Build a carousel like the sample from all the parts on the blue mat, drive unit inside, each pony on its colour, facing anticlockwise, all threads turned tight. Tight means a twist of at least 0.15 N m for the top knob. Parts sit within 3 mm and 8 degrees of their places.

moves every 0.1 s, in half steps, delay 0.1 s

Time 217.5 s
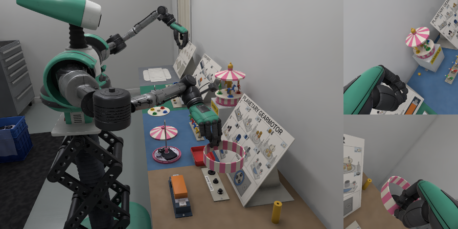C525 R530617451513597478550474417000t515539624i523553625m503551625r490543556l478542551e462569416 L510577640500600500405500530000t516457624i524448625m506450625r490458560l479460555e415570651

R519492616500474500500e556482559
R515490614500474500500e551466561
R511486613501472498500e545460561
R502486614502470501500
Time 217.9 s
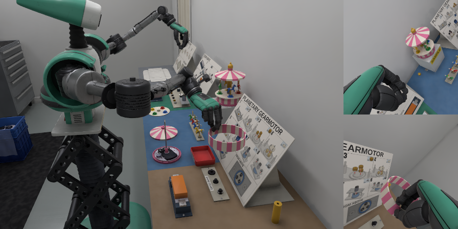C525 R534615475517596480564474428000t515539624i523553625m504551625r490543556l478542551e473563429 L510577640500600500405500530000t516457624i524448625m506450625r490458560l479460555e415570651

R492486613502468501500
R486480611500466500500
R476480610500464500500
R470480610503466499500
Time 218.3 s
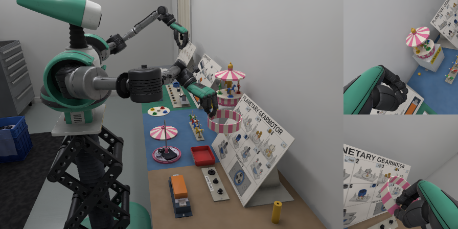C525 R532612498521597484579474445000t515539624i523553625m504551625r490543556l478542551e479561440 L510577640500600500405500530000t516457624i524448625m506450625r490458560l479460555e415570651

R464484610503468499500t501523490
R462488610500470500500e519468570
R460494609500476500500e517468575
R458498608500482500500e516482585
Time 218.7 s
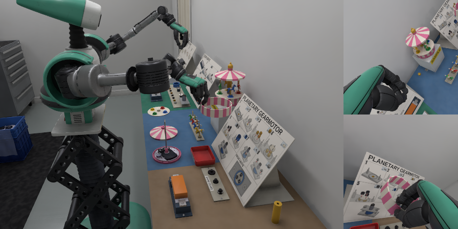C525 R525609521524596490589474463000t515539624i523553625m504551625r490543556l478542551e483556454 L510577640500600500405500530000t516457624i524448625m506450625r490458560l479460555e416571651

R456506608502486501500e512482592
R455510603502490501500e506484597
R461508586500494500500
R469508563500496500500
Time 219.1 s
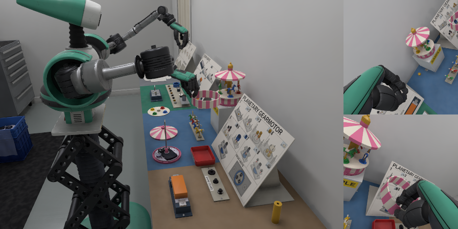C525 R516611543525597492592474471000t515539624i523553625m504551625r490543556l478542551e485554473 L510577640500600500405500530000t516457624i524448625m506450625r490458560l479460555e415570651

R484504535
R494502511
hold
hold
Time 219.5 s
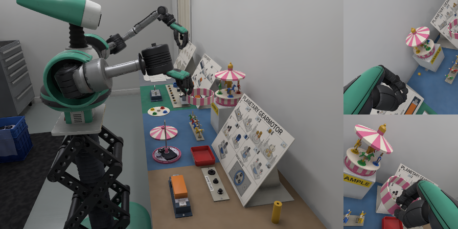C525 R513612549525597492593474472000t515539624i523553625m504551625r490543556l478542551e484555477 L510577640500600500405500530000t516457624i524448625m506450625r490458560l479460555e415570651

hold
R500498500500498500500
Rt500523490i497487494m501487492 B499501498
B496505491
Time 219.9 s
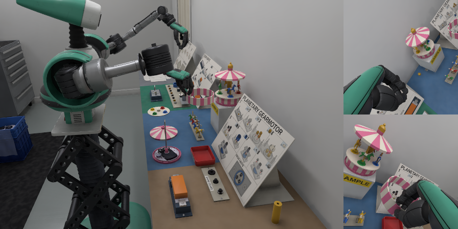C525 R513612549525597493593474473000t515539624i523553625m504551625r490543556l478542551e484554477 L510577640500600500405500530000t516457624i524448625m506450625r490458560l479460555e415570651

B491510481
B486516470
R494498504 B482521461
B479526453
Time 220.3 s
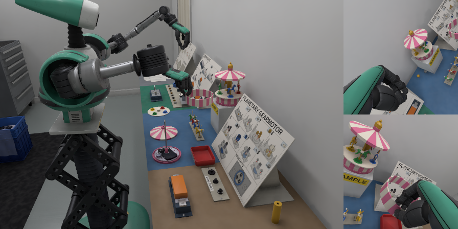C525 R510612546524597491591475467000t515539624i523552625m504551625r490543556l478542551e475554475 L513577637500600500407500536000t516457624i524448625m506450625r490458560l479460555e419570655

B476530446
B474534439
B472537434
B470538432
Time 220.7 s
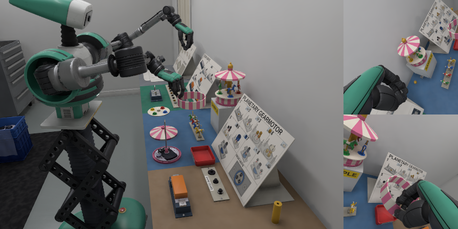C525 R501612540522597487585474453000t515539624i523552625m504551625r490543556l478542551e453554476 L518577629500600500414500551000t516457624i524448625m506450625r490458560l479460555e429570662

B470538431
B470538432
B471537434
B473534439
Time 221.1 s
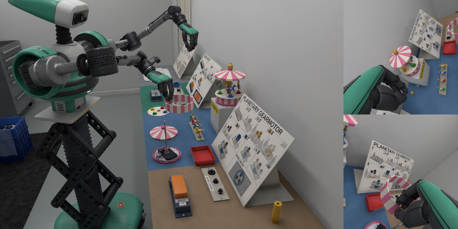C525 R488612534520597483574474438000t515539624i523552625m504551625r490543556l478542551e429554480 L522577618500600500425500566000t516457624i524448625m506450625r490458560l479460555e441570668

B476530444
B479526452
B482522460
B486517469
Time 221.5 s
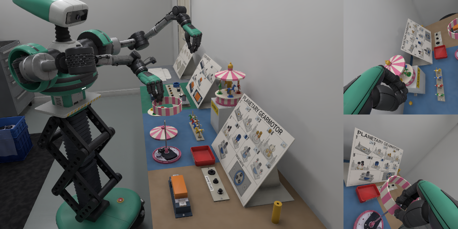C525 R478612532517597480564474427000t515539624i523552625m504551625r490543556l478542551e413554487 L524577610500600500436500577000t516457624i524448625m506450625r490458560l479460555e451570670

B490511479
B495505490
hold
hold
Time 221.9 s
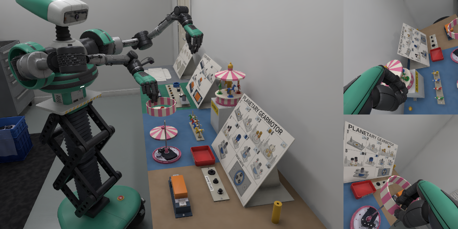C525 R474612531516597479560474424000t515539624i523552625m504551625r490543556l478542551e408554489 L524577607500600500440500580000t516457624i524448625m506450625r490458560l479460555e454570671

hold
hold
hold
R504520501
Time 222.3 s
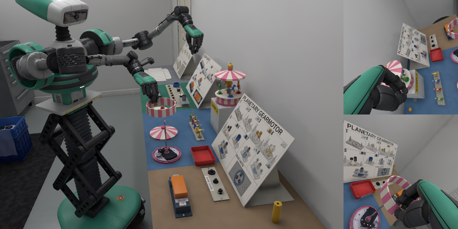C525 R474612531516597480560474424000t515539624i523552625m504551625r490543556l478542551e408554489 L524577606500600500440500580000t516457624i524448625m506450625r490458560l479460555e454570671

R509546499
R509576499
R504592499
R501600503
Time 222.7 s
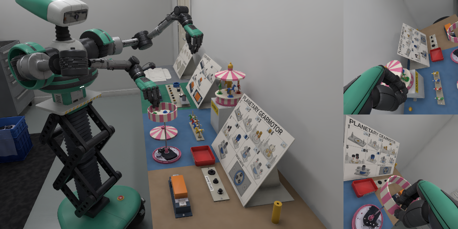C525 R475623531515597480560474424000t515539624i523552625m504551625r490543556l478542551e410561491 L524577606500600500440500580000t516457624i524448625m506450625r490458560l479460555e454570671

R499600504
R499602504
R497602503 Lt499498499
R495600503501500498500
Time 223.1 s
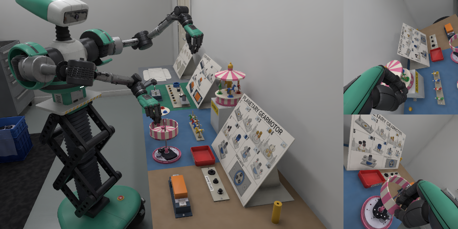C525 R476644531515597479560474424000t515539624i523552625m504551625r490543556l478542551e413572495 L524577607500600500440500580000t516457624i524448625m506450625r490458560l479460555e454570671

R493594502
R495578503e501552517
R495556503
R497530501
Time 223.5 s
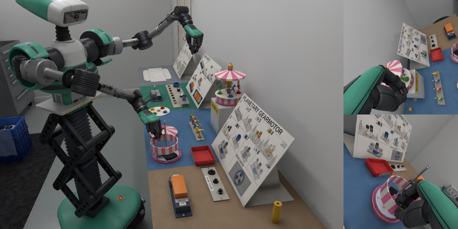C525 R475662531516597479559474424000t515539624i523552625m504551625r490543556l478542551e413582498 L524577606500600500440500580000t516457623i524448625m506450625r490458560l479460555e454570671

hold
hold
R497498501
R500498500
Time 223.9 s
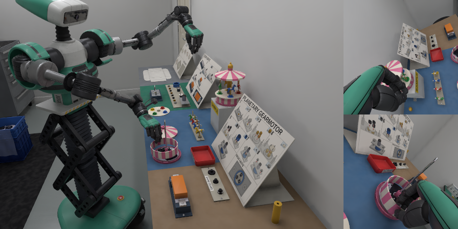C525 R475665532516597480559474424000t515539624i523552625m504551625r490543556l478542551e413582499 L524577606500600500440500580000t516457623i524448625m506450625r490458560l479460555e454570671

R507500498503500503500
R514502496506500508500
R514506496t499522490i497486494m500486492
R509508497503500505500
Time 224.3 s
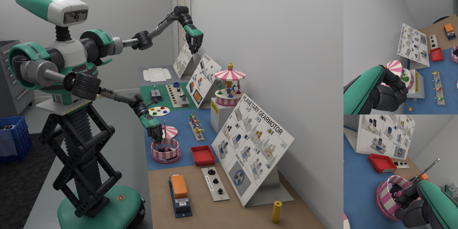C525 R476665531513598482560478423000t515539624i523552625m505551625r490543556l478542551e413582499 L524577606500600500440500580000t516457623i524448625m506450625r490458560l479460555e454570671

R503510499m499487493
R501508498m497491495
R500508500
R503504499499500497500
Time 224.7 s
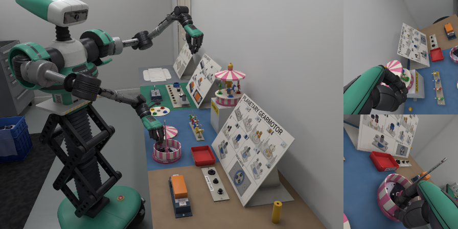C525 R477668531511598483561479423000t514538624i525550625m506551625r490543556l478542551e413584499 L524577606500600500440500580000t516457623i524448625m506450625r490458560l479460555e454570671

R502504501t501524490m499488493
R499504502497500497500e496516501
R499504502497498497500e494522500
R497504501497498497500t501524490m497491495e496520501
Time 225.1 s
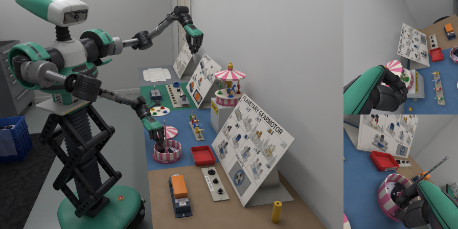C525 R477668531513597481560477423000t514538624i525551625m509551625r490543556l478542551e412586499 L524577606500600500440500580000t516457623i524448625m506450625r490458560l479460555e454570671

R497506501e497512501
R497506503498500499500
hold
Rt502524490m498490494
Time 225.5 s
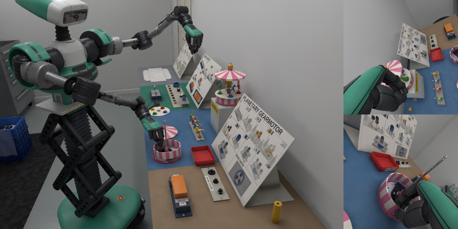C525 R477669531514597480560475424000t514538624i525551625m507551625r490543556l478542551e412587500 L524577606500600500440500580000t516457623i524448625m506450625r490458560l479460555e454570671

hold
hold
R500500500500500500500
hold
hold
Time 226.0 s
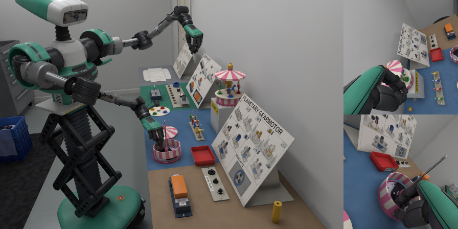C525 R477669531514597479560475424000t515538624i525551625m508551625r490543556l478542551e412587500 L524577606500600500440500580000t516457623i524448625m506450625r490458560l479460555e454570671

hold
R500500500
Rt503524490
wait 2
Rt502518493i496491496m498493496
Rt500505498i499498499m499498499
Rt500499500i500501500m500501500
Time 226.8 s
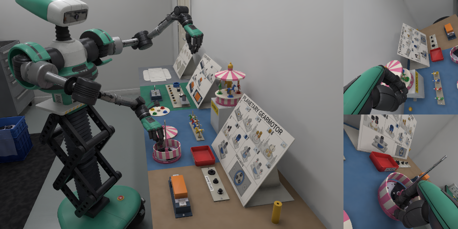C525 R477669531514597479560475424000t515538624i524551625m508551625r490543556l478542551e412587500 L524577606500600500440500580000t516457623i524448625m506450625r490458560l479460555e454570671

Rt500498500i501501500m500501500
Rt500498500i501502500m500502500
Rt500498500i500502500
Rt500495500i501507500m500508500r500499502l500499501
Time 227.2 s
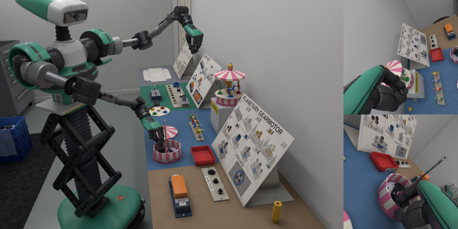C525 R477669531514597479560475424003t515536624i525554625m508554625r490543556l478542551e412587500 L524577606500600500440500580000t516457623i524448625m506450625r490458560l479460555e454570671

Ri499507500m499507500r500497503l500498503
Rt500498500r500498506l501498506
Rt500501500m499502500r500500504l501499503
Rr500500503
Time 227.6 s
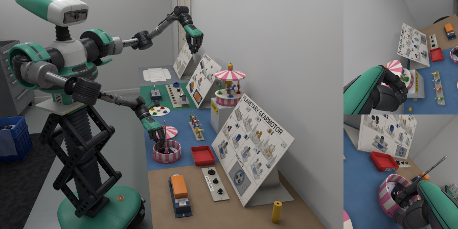C525 R477669531514597479560475424014t515532624i524560625m507561625r490541561l478540555e412587500 L524577606500600500440500580000t516457623i524448625m506450625r490458560l479460555e454570671

Rm499500500r500500502l500500502
Rr500500502l500500502
Rr500500502
Rr500500502l500500502
Rt500502500i500497500m500497500r500499503l501499502
Rt500504500i500495500m500496500
Rm500496500r500500501
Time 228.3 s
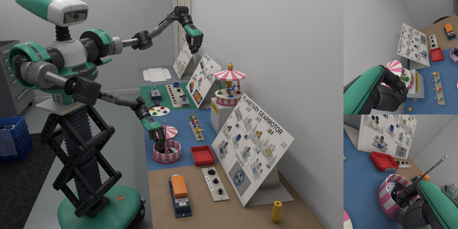C525 R477669531514597479560475424011t515534624i524559625m506559625r490540566l479539559e412587500 L524577606500600500440500580000t516457623i524448625m506450625r490458560l479460555e454570671

Rt500504500i499495500m500495500
Rt500504500i499495500m500495500
Rt500504500i500495500m500495500
Rt500501500i500499500m500499500
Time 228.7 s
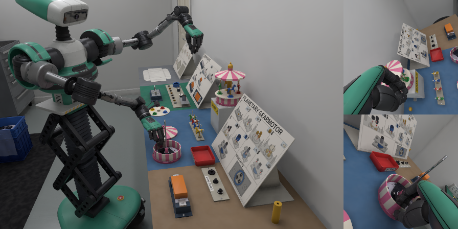C525 R477669531514597479560475424002t515537625i524554626m506554626r490540566l479539559e412587500 L524577606500600500440500580000t516457623i524448625m506450625r490458560l479460555e454570671

Rt501511496i499495498m499496497r500500498l500500499
Rt502520491i497491495m499492494r500500497l500500497
Rt503525488i497488494m499489493
Rt503523490r500500497l501500497
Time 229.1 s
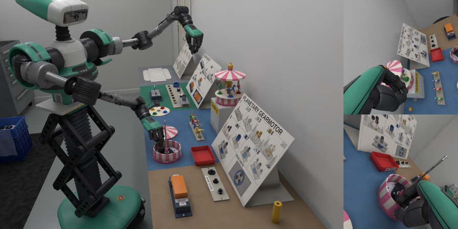C525 R477669531514597479560475424000t515540624i523553625m506554624r490540564l479539557e412587500 L524577606500600500440500580000t516457623i524448625m506450625r490458560l479460555e454570671

Ri497488495r500500497
R498500499m499489494l501501498
R497502497r500500497l500501498
R496502494
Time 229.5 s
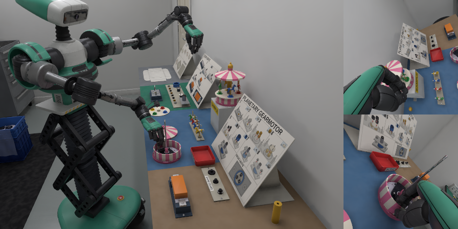C525 R477669531514597479560475424000t515540623i523553625m507553624r490540561l479540555e412587499 L524577606500600500440500580000t516457623i524448625m506450625r490458560l479460555e454570671

R496500494r500501497l500500498
hold
Rr500501498l500501498
hold
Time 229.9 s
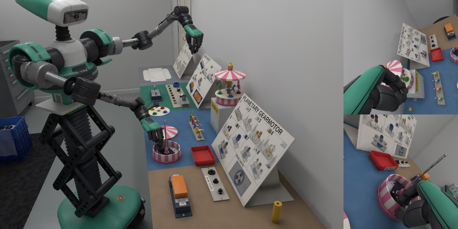C525 R476669530514597479560475424000t515540623i523553625m507553624r490541557l479541552e412587499 L524577606500600500440500580000t516457623i524448625m506450625r490458560l479460555e454570671

hold
R500500500r499501499l500501499
R499502502
R499504502
R500504500
hold
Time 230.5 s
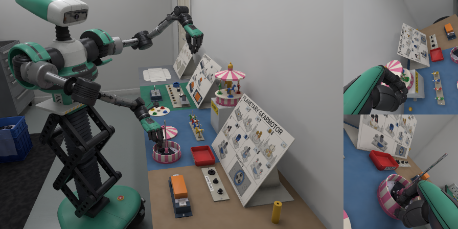C525 R476670531514597479560475424000t515540623i523553625m507553624r490542556l478542551e412588499 L524577606500600500440500580000t516457623i524448625m506450625r490458560l479460555e454570671

hold
hold
Rt501511496i499494498m499494498
Rt500499500i500499500m500499500
Ri500501500m500501500
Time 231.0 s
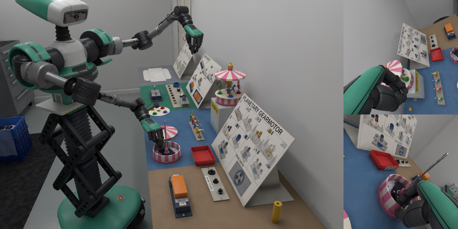C525 R476670530514597479560475424000t515540624i523554625m507554625r490542556l478542551e412588499 L524577606500600500440500580000t516457623i524448625m506450625r490458560l479460555e454570671

Rt500499500i500502500m500502500
Rt500499499m500503499
Rt500498500i500503500
Rt500496500i500503500m500503500
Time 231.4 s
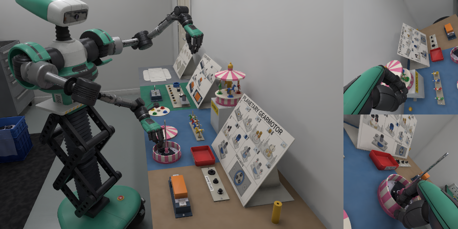C525 R476670530514597479560475424004t515537623i523556626m507556624r490542556l478542551e412588499 L524577606500600500440500580000t516457623i524448625m506450625r490458560l479460555e454570671

Rt500497501i500504500m500503501r500499502l500499501
Ri500503500m500503501r500497503l501497503
Rt500499501r500499506l500499504
Rt500499500m499502500r500500504l500499503
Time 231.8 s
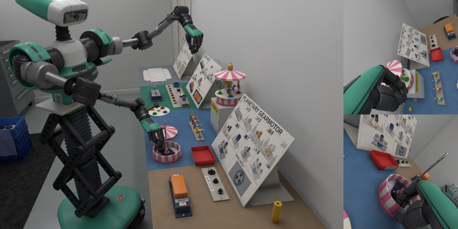C525 R476670530514597479560475424011t515534624i523560625m507560625r490540559l478540553e412588499 L524577606500600500440500580000t516457623i524448625m506450625r490458560l479460555e454570671

Rm499501500r500499503l500501504
Ri501501500r500500502l501499504
Rr500500502l501499504
Rr500500502
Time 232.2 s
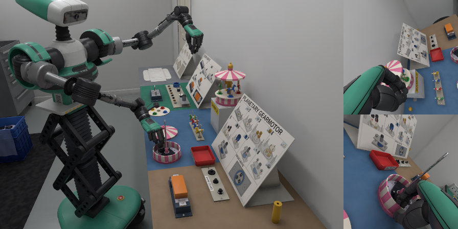C525 R476670530514597479560475424013t515533624i524561625m506561625r490540563l478539558e412588499 L524577606500600500440500580000t516457623i524448625m506450625r490458560l479460555e454570671

Rr500500502 Lt499500500i499499501
Lt499511502i501487503m499506493r500501501
Rr500501501 Lt499526504i500469504m498512475r500500502l500500501
Lt498542502i495457500m500509460r500500502l500500502
Lt500542498i494465497m501500462r500499503l501501503
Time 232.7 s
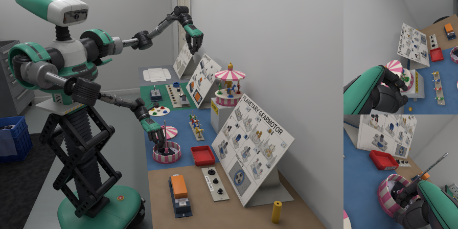C525 R476670530514597479560475424013t515533624i524561626m506561625r490540565l479539560e412588499 L524577606500600500440500580016t515474627i525426629m505461607r490459561l478460555e454570671

Lt501531496i495477495r500500502l501501503
Li495489496m501497492r500500502
Lm500498496l500500502
Lr500501501
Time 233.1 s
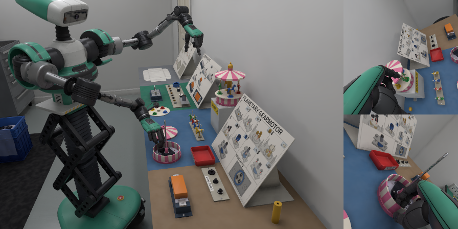C525 R476670530514597479560475424013t515533624i524561626m506561625r490540566l479539560e412588499 L524577606500600500440500580069t515511623i517397625m506458577r490458564l479461558e454570671

Lm500499498r500501501
Le508518490
Lr500501501e513534481
Le517540474
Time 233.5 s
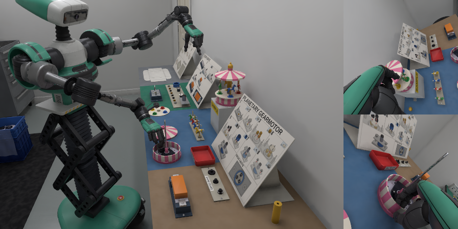C525 R476670530514597479560475424013t515533624i524561626m506561625r490540566l479539560e412588499 L524577606500600500440500580070t515512623i515399625m506456575r490459565l479461560e455573669

R500500500 Le519540468
Le518542466
Le520542458
Le519542454
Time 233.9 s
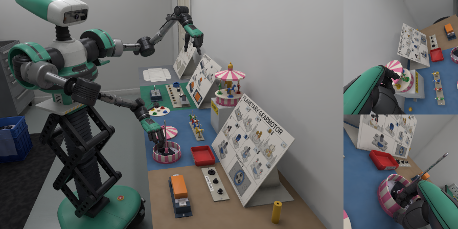C525 R476670530514597479560475424013t515533624i524561626m506561625r490540566l479539560e412588499 L524577606500600500440500580070t515512623i515399625m506456575r490460566l479461560e458582662

Le519542447
Le518536447
hold
hold
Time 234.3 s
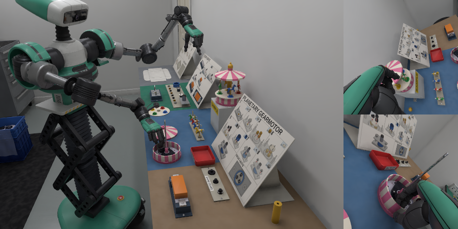C525 R476670530514597479560475424013t515533624i524561626m506561625r490540566l479539560e412588499 L524577606500600499440500580070t515512623i515399625m506456575r490460566l479461560e461589653

hold
hold
hold
L500500500
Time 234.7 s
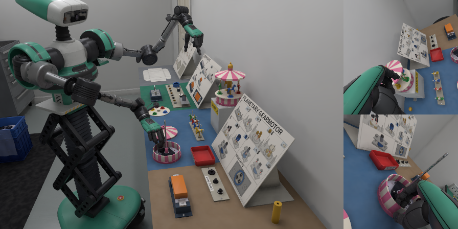C525 R476670530514597479560475424013t515533624i524561626m506561625r490540566l479539560e412588499 L524577606500600500440500580070t515512623i515399625m506456575r490460566l479461560e461589653

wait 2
R499472497 L489524507499498502500t500492501i500502500e483512526
R494446492 L480554516497494503500t500486501i500508500e463530547
R484428465501498503500 L470582526496492505500t500485501i500510500e446548556
R474426439503496503500 L465596529494490504500t500487500
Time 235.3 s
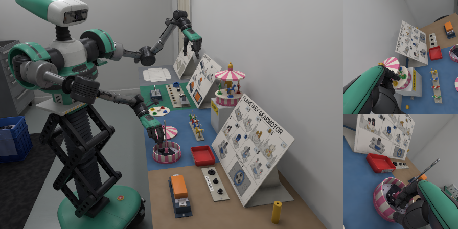C525 R475661528514597480561476424013t515533624i524561626m506561625r490540566l479539560e411582494 L521587609498600498438500578052t515500624i516408626m506456575r490460566l479461560e455594661

R466424419505496504500 L461604529494490506500t500487500i500508499
R461426413505494504500 L459606529496490507500t499487500i499511500
R460428411505494504500 L458606530495490509500t500488500i500512500
R461430409503496505500 L458606532495490509500t500491500i500512500
